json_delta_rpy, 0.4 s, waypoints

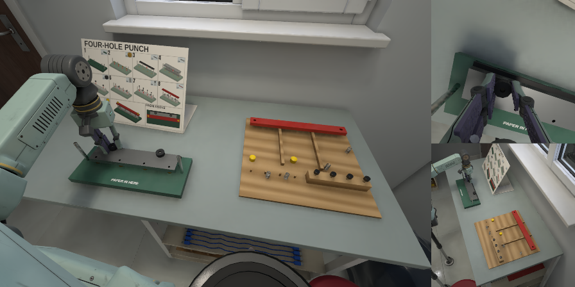R 452 510 65, 0 0 -100, 59 -81 0, 25. Base. Camera 228 34 505, 62 30 -73, 43 -90 0

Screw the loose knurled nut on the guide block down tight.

{"arm": {"position": {"x": -0.3, "y": 0.7, "z": 0.9}, "rotation": {"roll": 0.0, "pitch": 0.0, "yaw": 0.3}, "grip": 0.30}, "base": {"forward": -0.6, "left": 0.3, "turn_left": 0.0}}
